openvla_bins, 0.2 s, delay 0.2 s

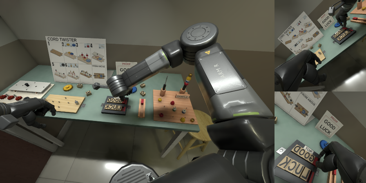R -84 38 609, -1 69 72, 9 -72 69, 2, tips 15 34 125, 16 59 126, 6 44 75, -10 40 66, -21 39 59. L -364 112 414, -1 69 73, -15 72 -68, 24, tips 16 -20 124, 16 -73 125, 6 -43 74, -10 -40 66, -21 -39 59. Base. Head -20 45. Camera 526, 1 -69 -73

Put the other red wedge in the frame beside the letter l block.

141 118 117 128 128 128 52 128 119 128 127 137 128 128 128 128 128 128 128 128 128 128 128 128 128 128 128 128 63 128 128 128 128 128 128 128 128 128 128 128 128 128 128 128 128 128 128 128 128
